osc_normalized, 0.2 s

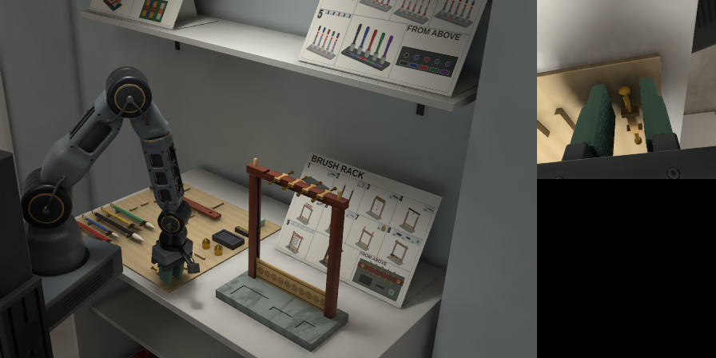R 254 -197 30, 4 14 -99, -96 27 0, 25. Base. Camera -915 -1003 986, 82 37 -43, 42 -91 2

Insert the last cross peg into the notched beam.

[0.000, 0.000, -0.017, 0.000, 0.000, 0.000, 0.47, 0.000, 0.000, 0.000]
